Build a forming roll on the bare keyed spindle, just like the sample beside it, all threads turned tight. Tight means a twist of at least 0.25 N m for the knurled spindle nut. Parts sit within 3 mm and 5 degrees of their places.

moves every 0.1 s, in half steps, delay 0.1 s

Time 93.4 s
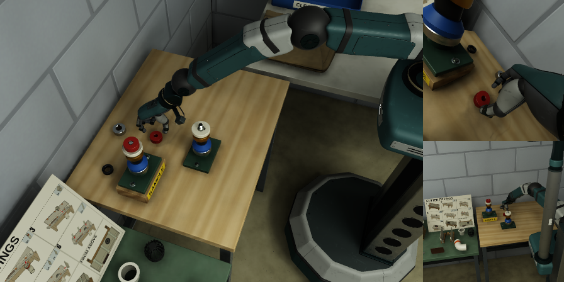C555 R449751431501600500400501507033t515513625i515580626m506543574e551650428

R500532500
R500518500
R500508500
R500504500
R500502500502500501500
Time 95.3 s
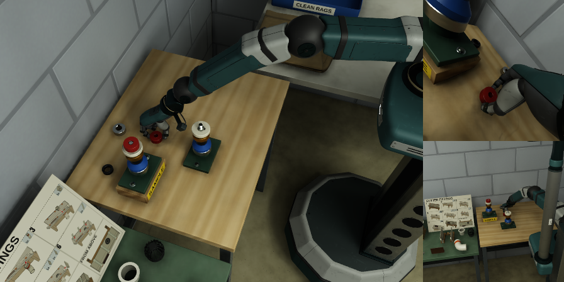C555 R449756431500600500400500507022t515520624i515570625m506543573e551654428

Rt501514497i501489497m500500497
R501492498t501514497i502488497m500500497
R504482498m500500497
R508464496i502487497m500500497
R514444493m500500497
R523424491500498500500m500500497
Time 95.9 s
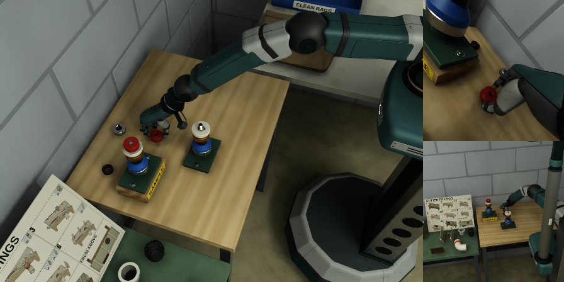C555 R450751431500600500400500507020t515522624i516570625m507544568e552646428

R533412488m500500497
R542408483500498500500m500500497
R548412480500496500500
R553418476
R560424474500496497500m500501498
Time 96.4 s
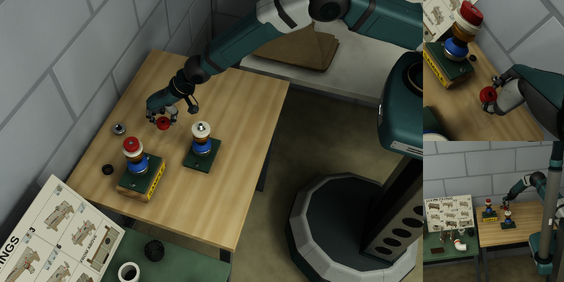C555 R461728427499600500400499504020t515522624i516570625m507544564e561619426

R568432471500496497500
R575446469500494497500
R576466467501494498500
R571484468500494500500
R556496476
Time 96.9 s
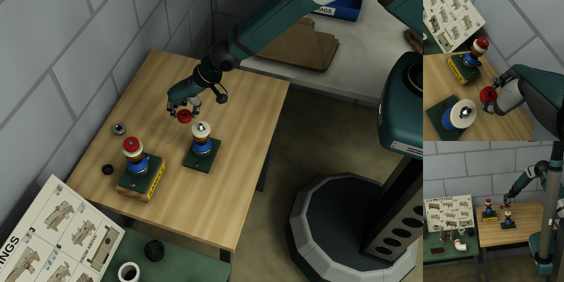C555 R480715419499600500400499500021t515522624i516570625m507545563e574601422

R537502484500498497500
R519504490500498497500
R508504494
hold
hold
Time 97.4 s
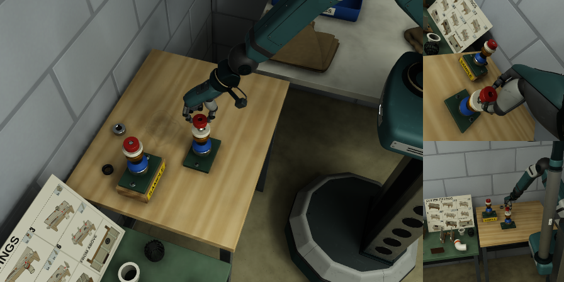C555 R487715416500600500400500498021t515522624i516570625m507545563e576599421

hold
R502500501
hold
R502504501
R502508501
R502510501
R502510501
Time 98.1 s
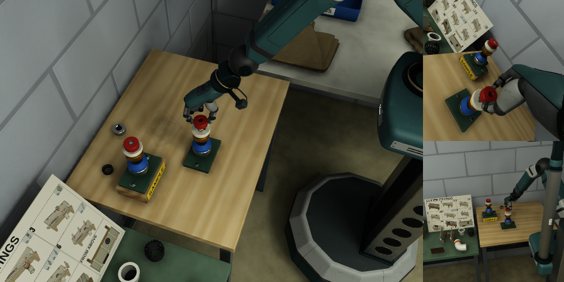C555 R487717416500600500400500498021t515522624i516570625m507545563e575599422

R500510500
R500510500
R500508500
R500506500
hold
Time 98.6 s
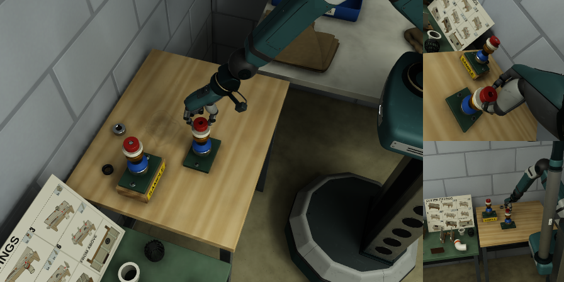C555 R487719416500600500400500498021t515522624i515571625m507545563e574601422

hold
Rt501510498i501490498
R506500502t500503500i500497500
R523498513500502500500t500499500i500501500
R541498526500506500500t500496500i500502500
R544500528t500493500i501501499
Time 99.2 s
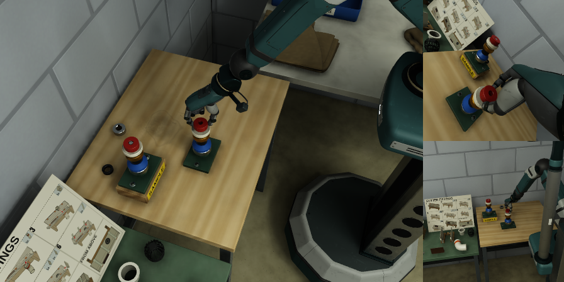C555 R489719418500600500400500499024t515522624i515578626m507545563e576599423

R537500521500504500500t500493500i501498499m500499505
R531500507m500498507
R529502496i501496500m500499509
R526500485501496498500m500500506
R522500474501494498500i502495500m500501504
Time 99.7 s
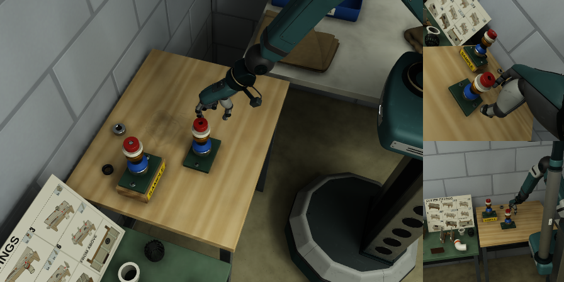C555 R498719421499600500400499502032t515515624i514581625m507543571e580595423

R512502466501492498500m500501502
R502502460500492500500m500500502
R491502461500492500500
R481502466i501507501
R474502478498496499500i500509501
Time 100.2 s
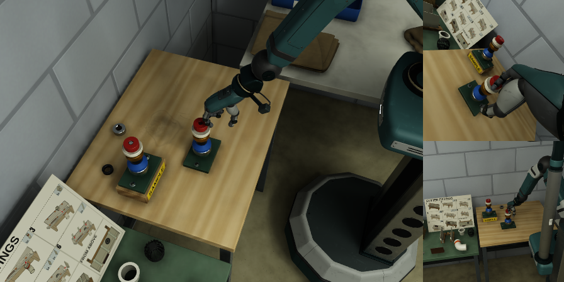C555 R500719413499600500400499496027t515514624i516571624m507543574e580595420

R470502489i500511501
R470502501500500500500i499512501
R472502516500502500500i498512501
R478502526500506500500i498511500
R485502540500508500500
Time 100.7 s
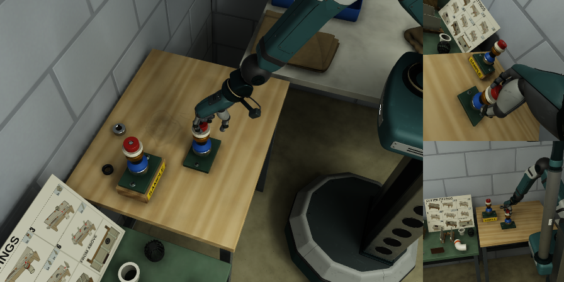C555 R493719411500600500400500495033t515515624i518582626m507543574e577598420

R497500544500508500500i498501500
R508500540500508500500i497495500
R517500530500506500500i497492500
R523500522500504500500i498489500
R528500513i499488500
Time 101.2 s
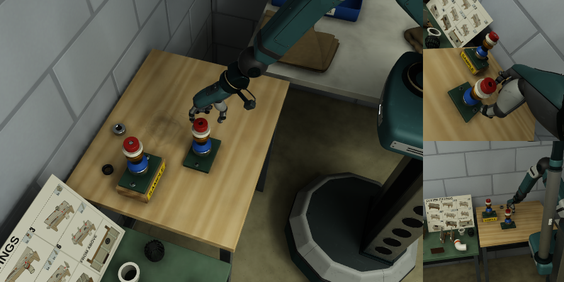C555 R494720420500600500400500501037t515514624i514589625m507543574e577597423

R530500501i501488500
R526500488500498500500i501491500
R519500477501494498500i502493500
R511500468501492498500
R502502463500492500500i502499500
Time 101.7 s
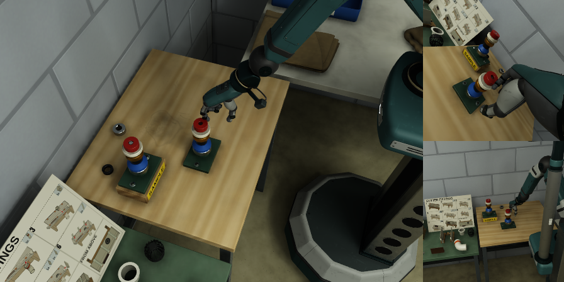C555 R500720419500600500400500499029t515514624i514574625m507543574e580595422

R491502464500494500500i502503500
R483502468500494500500i501506500
R477502478i500509501
R473502488i500511501
R470502501i499513501
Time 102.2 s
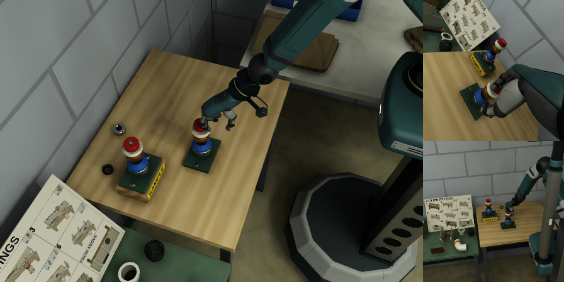C555 R498720411500600500400500494027t515514624i517570624m507543574e578597419

R470502514500502500500i498513501
R477502528500506500500i498512500
R484502541500508500500i496510500
R497502547500508500500i496502500
R507500542500508500500i497496500
